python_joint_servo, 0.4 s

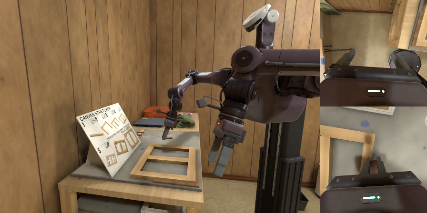R joints 102 77 -121 123 -59 -24 -38, 428 -322 75, 32 -6 -94, -19 -98 0, 18. L joints 109 71 -100 126 -84 -9 -60, 452 290 212, 34 6 -94, -39 -90 -19, 110. Torso joints 791. Base. Camera 703 688 444, -24 -96 -17, -97 24 0
right.servo_j([1.772, 1.335, -2.120, 2.149, -1.038, -0.422, -0.665])
right.gripper.move(0.018)
left.servo_j([1.901, 1.242, -1.747, 2.205, -1.462, -0.153, -1.053])
left.gripper.move(0.110)
torso.move(0.791)
base.move(0.000, 0.000, 0.000)

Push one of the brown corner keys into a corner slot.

right.servo_j([1.695, 1.091, -2.081, 2.310, -1.123, -0.543, -0.321])
right.gripper.move(0.000)
